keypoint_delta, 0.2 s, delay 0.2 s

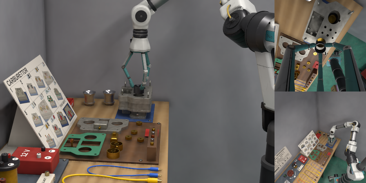R 18 509 1827, 0 100 -1, 99 0 -14, 38, tips 0 -25 198, 21 13 199, -22 14 199. Base. Camera 644, 1 28 96, 100 -2 0

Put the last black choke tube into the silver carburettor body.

R500503507516501500486501505t500514496i479490493m520488493 B500500500
